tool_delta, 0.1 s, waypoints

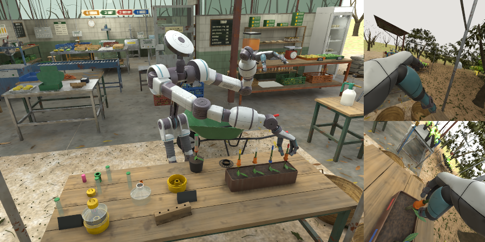R 672 829 1267, 6 97 -25, 100 -5 4, 33, tips 21 31 153, 34 85 155, 9 85 154. L 647 327 1618, 26 55 -79, -90 44 1, 119, tips 21 14 152, 30 -130 154, 6 -130 154. Base. Camera 1041, -1 42 91, 100 2 0

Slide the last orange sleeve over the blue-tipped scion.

R489502457501500500501t500500500i500500500m500500500 L500501500500500500500t500500500i500500500m500500500 B500500501
